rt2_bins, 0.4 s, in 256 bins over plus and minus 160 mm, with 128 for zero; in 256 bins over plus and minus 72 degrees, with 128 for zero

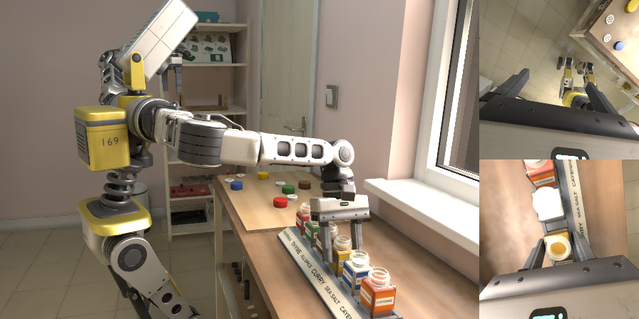R 228 -647 68, -13 -28 -95, -92 39 1, 54. L 280 259 360, 0 0 -100, 0 -100 0, 110. Base. Camera -340 -1083 452, 56 79 -25, 82 -58 0

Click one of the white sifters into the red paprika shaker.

0 130 131 174 128 128 128 131 128 128 128 128 128 128 0 128 128 128
